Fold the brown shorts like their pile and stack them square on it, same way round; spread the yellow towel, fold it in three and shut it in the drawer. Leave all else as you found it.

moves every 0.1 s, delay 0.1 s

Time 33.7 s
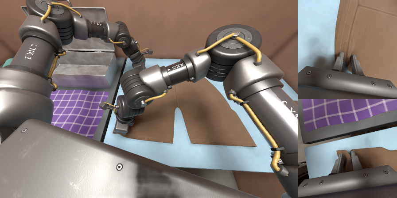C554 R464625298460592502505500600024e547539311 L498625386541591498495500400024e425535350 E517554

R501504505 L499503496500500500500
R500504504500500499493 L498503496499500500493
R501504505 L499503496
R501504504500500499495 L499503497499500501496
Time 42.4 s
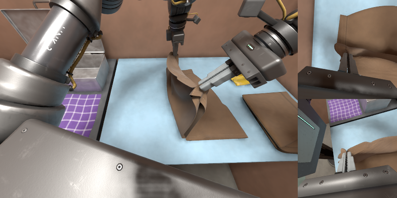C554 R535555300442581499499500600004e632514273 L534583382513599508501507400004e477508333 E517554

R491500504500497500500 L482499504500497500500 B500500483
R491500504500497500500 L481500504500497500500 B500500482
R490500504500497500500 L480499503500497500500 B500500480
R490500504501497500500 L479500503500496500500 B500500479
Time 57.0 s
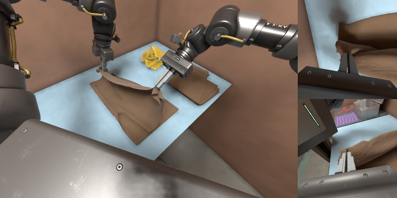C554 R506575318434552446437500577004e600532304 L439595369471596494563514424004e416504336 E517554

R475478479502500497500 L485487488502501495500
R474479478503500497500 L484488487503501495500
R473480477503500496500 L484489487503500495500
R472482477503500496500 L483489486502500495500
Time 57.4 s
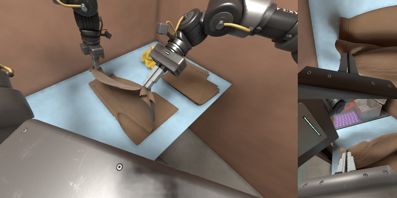C554 R496566310437558448437500577004e596527304 L433590364478598498563512423004e403501329 E517554

R471484476503500497500 L483490486502501495500
R471487476503500497500 L482492485502501495500
R470489475503500497500 L482493485503500495500
R471491476503500497500 L483494486502500495500e470505477
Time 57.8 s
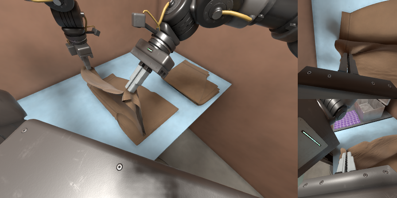C554 R484560300440563451437500578004e588522305 L426586358486599501563510423004e389502321 E517554

R478496481 L487498489
R489502490 L493501494
R506506505498500502500 L504503502499500502500
R519508516497500503500 L512504509498500504500
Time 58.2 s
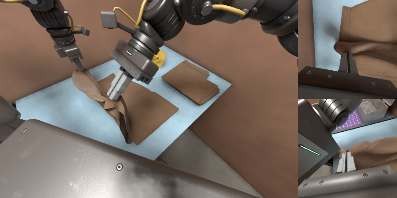C554 R476558293442566453437500578004e581519306 L420585354491600503563508423004e381504315 E517554

R526509521497500504500 L516505512498500506500
R526511520497500504500 L516507512498499506500
R524513518497500503500 L514508511498499505500
R522516517497500503500 L512509510498499505500
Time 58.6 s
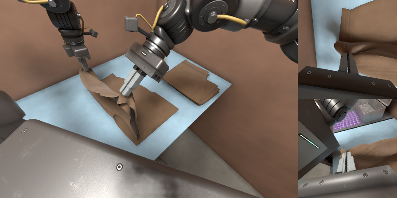C554 R483561300439561450437500578004e587524306 L425587357483599500563511423004e390502321 E517554

R521518518497500503500 L512510511498500505500
R522520518497500504500 L513511511498500505500
R522521517497500504500 L513512510498499505500
R520522515497500503500 L511513509498499505500
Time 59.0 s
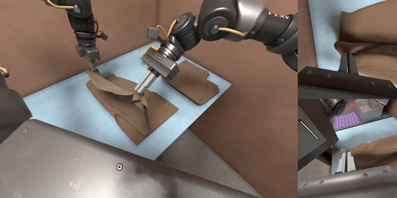C554 R492569307436556448437500578004e595531305 L430591362477597496563512423004e402502329 E517554

R518523514497500503500 L510513508498499505500
R517525514497500503500 L510514508497500505500
R516526514497500504500 L510515508497500505500
R516527513498500504500 L509516507498499505500
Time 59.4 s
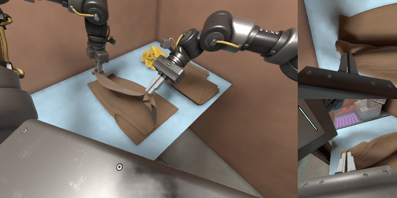C554 R500578313433550445437501578004e599537305 L435597365470595493563514424004e413505335 E517554

R514528511498500504500 L508516506498499505500
R513528509497500503500 L507516505498499505500e527510511
R511529509497500503500 L506517505498499505500
R510530508497500503500 L506517505498499505500
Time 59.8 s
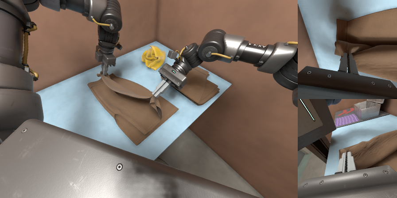C554 R506590318431544443437500578004e601544305 L438603368463592489563516424004e424509341 E517554

R508530507497500504500 L505518504498499505500
R507530506497500504500 L504517504498500505500
R506528504497500503500 L503516503498500505500
R504525503498500503500 L503514501498499505500
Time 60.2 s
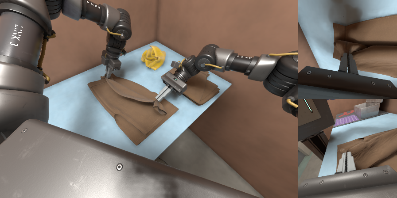C554 R510602321428538441437500577004e599552306 L440611370457589485563518424004e433515345 E517554

R502522501498500503500 L501513500498499504500
R501519501498500502500 L500511501498499503500
R501516500498500501500 L500509501499500503500
R500512500499500501500 L500507500499500503500
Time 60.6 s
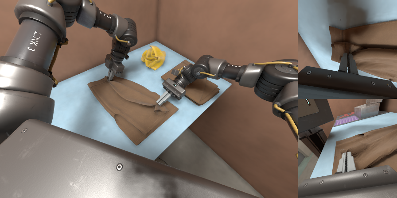C554 R511611322427533440437500577004e597558307 L441616371452586482562519424004e439521347 E517554

R500507500
R500502500500500501500
R500500500
hold
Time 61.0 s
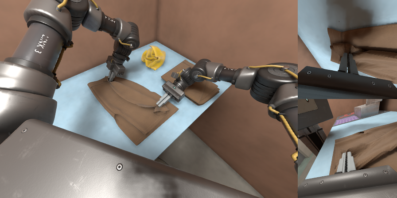C554 R511615322427532440437500577004e596560307 L441618371450584481562520424004e442523348 E517554

hold
R492488493501500498500 L495494495501500498500
R484477486503500497500 L490487491502500496500
R479470482504500496500 L486482488502501494500
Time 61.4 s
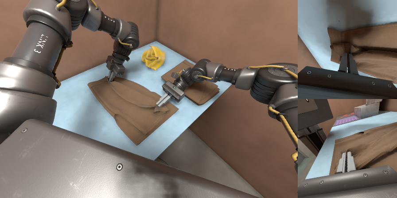C554 R510613321427532440437500577004e596560307 L440617370450585481562520424004e440522347 E517554

R479470482503500496500 L485483488502501494500
R480470483503500496500 L486483489502501495500
R480471483503500497500 L487483490502500496500e471481487
R480471483503500497500e498491501 L487483489502500495500
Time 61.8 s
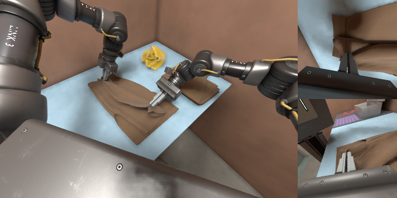C554 R502602315429539442437500577004e599554307 L435610366457589485563517424004e426515344 E517554

R480470482503500497500 L487483488502501495500
R479471482503500496500 L486483488502501495500
R479471483503500496500 L486483490502501495500
R480471484503500496500 L487483490502500495500
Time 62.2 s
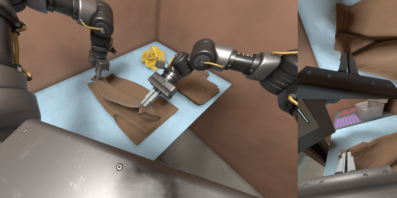C554 R494590307431546444437500577004e597549307 L430604361464592488563515424004e413508338 E517554

R480471483503500497500 L487483489502500495500
R480471483503500497500 L487482489502501496500
R480471483503500497500 L487482489502501495500
R480471482503500496500 L487483489502501495500e474492478
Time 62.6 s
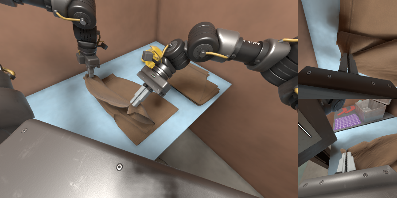C554 R485578301434552446437500578004e592542308 L424597357470595491563513424004e401505330 E517554

R480471483503500496500 L486483489502501495500e476489476
R480471483503500497500 L486483489501501495500e479487475
R480470483503500497500 L487482489502500495500e478491475
R480471483503500497500 L488483488502500495500
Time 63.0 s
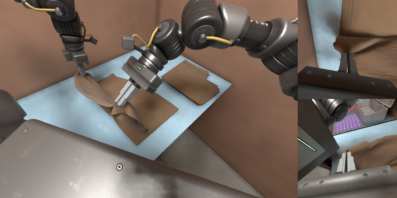C554 R477566294437558448437500577004e584532309 L419590352478597494563510423004e390501320 E517554

R481473484503500497500 L488484489502501496500
R488482489 L492490493501501497500
R496493496 L497496498
hold
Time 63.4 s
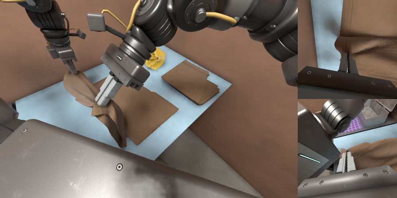C554 R470556288439562451437500577004e577523308 L414584349484599497563508423004e382500312 E517554

R503501502
R504504503499500500500 L501502501500500501500
R505509503499500501500 L501505500499500502500
R507512505499500502500 L502506501499500503500
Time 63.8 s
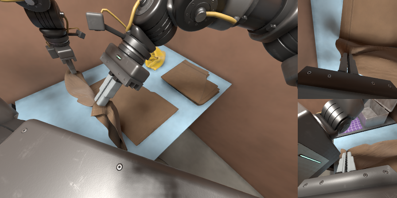C554 R470556288439562450437500577004e577523308 L414584348483599497563508423004e381500312 E517554

R509512506499500502500 L503506503
R509511506498500502500 L503506503500499502500
R508512505 L503507502499499503500
R510515507498500502500 L505509503499500503500
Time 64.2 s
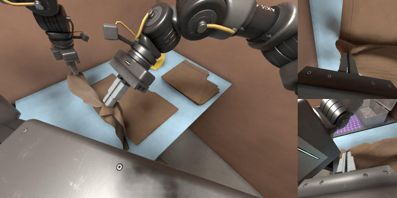C554 R473561290437559449437500578004e581528309 L415587349480598495563509423004e384500315 E517554

R513518510498500502500 L508511506499500503500
R516520512498500503500 L510512508499500504500
R516521512498500503500 L511512509498499504500
R515521512498500503500 L510512508498499504500
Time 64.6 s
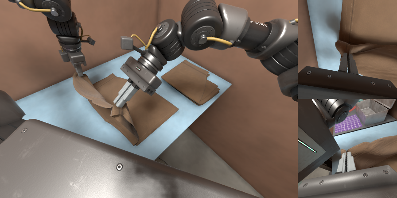C554 R478568294436556448437500577004e586535309 L418591351475597493563511423004e391501321 E517554

R514521512498500502500 L510512508499499504500
R514520512498500502500 L509511508499500504500
R515520511498500502500 L510511507499500504500
R516521511498500503500 L510512507498500503500
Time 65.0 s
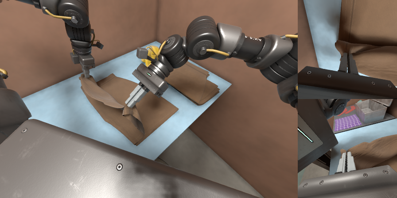C554 R484577299434552446437500578004e592542308 L422596355470595491563513424004e400502328 E517554

R515520512498500503500 L510512507498499503500e523505514
R515520512498500503500 L509512508499499504500e525504513
R514520512498500502500 L509511508499500504500
R515521511497500502500 L510511508499500504500
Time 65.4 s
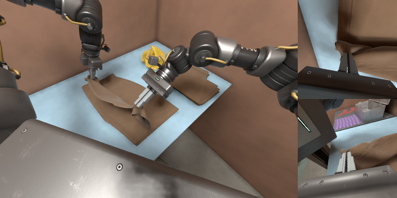C554 R490585304431547444437500578004e596548307 L426601358465593488563514424004e410504334 E517554

R515520511498500503500 L510511508499499504500
R515520512498500503500 L510512508498499504500
R515520512498500503500 L510512508498500504500
R514521512498500502500 L510512507499500504500
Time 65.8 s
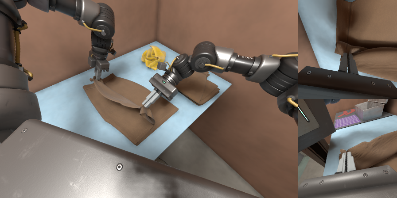C554 R496594309430543443437500578004e599553306 L430606361460591486563516424004e419508339 E517554

R514521512498500502500 L509512507499499504500
R515520511498500502500 L509512508499499503500
R515520511498500503500 L510512508498500503500
R515520512498500503500 L510512508498500504500
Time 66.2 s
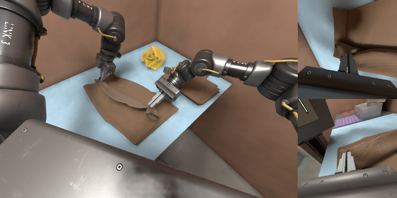C554 R502602314428538442437500578004e600556306 L434611365455588483563518424004e428513343 E517554

R515520512498499503500 L510511508499499504500
R515521512498500502500 L510511508499499504500
R513520510498500502500 L509511507499500504500
R508512506 L506507504
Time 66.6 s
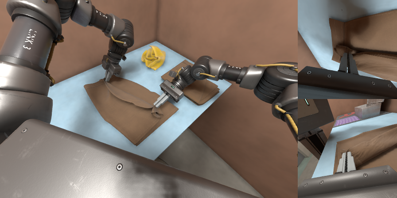C554 R508610319427534440437500577004e598560306 L438616368451585481563519424004e438519346 E517554

R504504502499500501500 L502502502500500501500
R501500500500500500500
L499500499
hold
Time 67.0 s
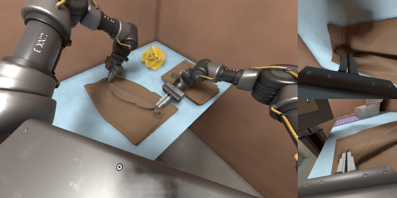C554 R511614320426532440437500578004e597561306 L439617369449584480562520424004e442521347 E517554

hold
hold
hold
hold
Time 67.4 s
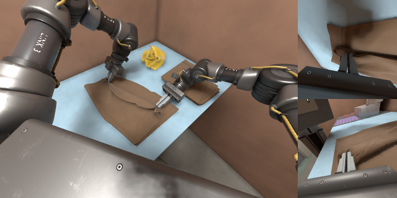C554 R511614320427532440437500577004e597561306 L439618369449584480562520424004e442521347 E517554

R501499501 L502499502
R503500502 L504499504
R505500503 L504500504
R505500503 L504500504
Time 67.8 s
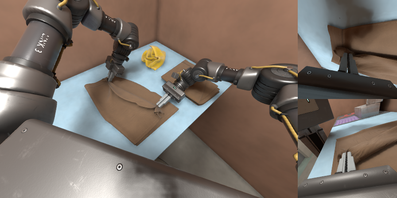C554 R511614321427532440437500577004e597561307 L440617370449584480562520424004e443522347 E517554

R505500503 L504500504
R504500502500500500522 L504500504500500500521
R503500501 L503500503
hold
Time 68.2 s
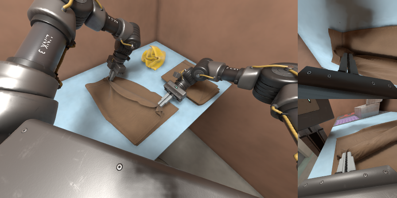C554 R513614322427532440437500577008e597560307 L442618372449584480562520424008e445522347 E517554

hold
R500500500500500500519 L500500500500500500520
hold
hold
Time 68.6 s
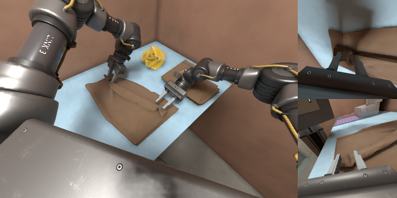C554 R514614322427532440437500577045e598560307 L442618372449584480562520424045e446523347 E517554

hold
R500499499500500500510 L500499499500500500510
hold
R501499500500500500505 L500499500500500500505
